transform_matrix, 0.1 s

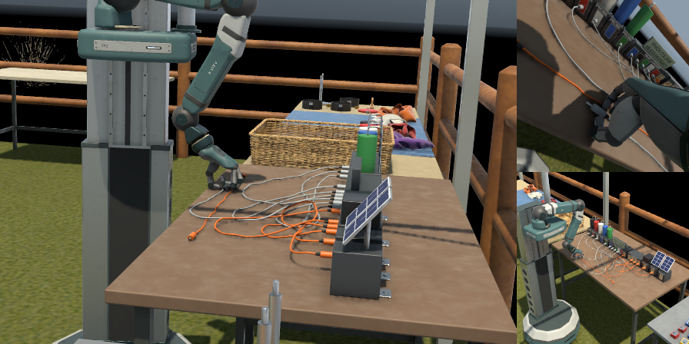R 121 307 -3, -4 2 -100, 30 95 0, 10, tips 18 29 107, 18 64 107, 7 43 74. Base. Camera 2190 357 498, -98 2 -21, 1 100 4
matrix: -0.954 0.298 -0.036 0.121 0.298 0.955 0.015 0.307 0.039 0.004 -0.999 -0.003; gripper: 0.010; thumb: 0.018 0.029 0.107; index: 0.018 0.064 0.107; middle: 0.007 0.043 0.074
base: 0.000 0.000 0.000

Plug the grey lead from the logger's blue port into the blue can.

matrix: -0.955 0.295 -0.036 0.121 0.295 0.955 0.009 0.306 0.038 -0.002 -0.999 -0.005; gripper: 0.004; thumb: 0.018 0.034 0.107; index: 0.018 0.061 0.108; middle: 0.007 0.044 0.074
